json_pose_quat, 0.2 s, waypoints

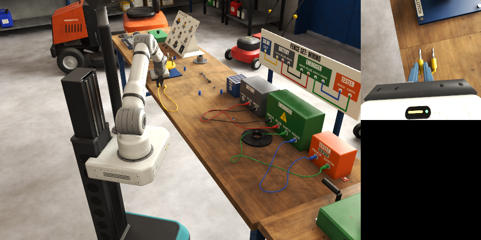R -64 723 881, -21 36 -91, 87 50 0, 12. Base. Camera 608 -1095 1801, -24 82 -53, 96 26 -5
{"arm": {"position": [-0.064, 0.723, 0.881], "rotation": [0.186, -0.490, -0.845, -0.108], "gripper": 0.012}, "base": [0.000, 0.000, 0.000]}

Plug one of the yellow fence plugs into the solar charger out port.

{"arm": {"position": [-0.047, 0.718, 0.917], "rotation": [0.171, -0.542, -0.815, -0.113], "gripper": 0.000}}
